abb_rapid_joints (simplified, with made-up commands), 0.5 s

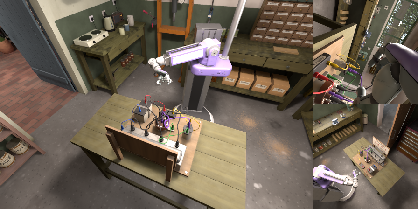R joints 74 80 14 -109 108 -1, 369 -357 1040, 94 0 -35, 2 100 5, 27, tips 16 16 107, 16 80 107, 6 36 87, -9 32 78, -19 32 70. Torso joints 706. Base. Camera 1270 -298 1762, -69 -9 -72, -11 99 -2
MoveAbsJ [74.0,80.1,14.1,-109.3,108.4,-0.9], v10, fine, tool0;
g_MoveTo 27.0;
Set_thumb [15.8,16.1,107.1];
Set_index [15.8,79.9,106.6];
Set_middle [6.1,36.2,86.6];
Set_ring [-9.1,31.7,78.0];
Set_little [-18.7,32.0,70.4];
Set_torso [705.6];
Set_base [0.0,0.0,0.0];

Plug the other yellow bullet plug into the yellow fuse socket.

Stop;
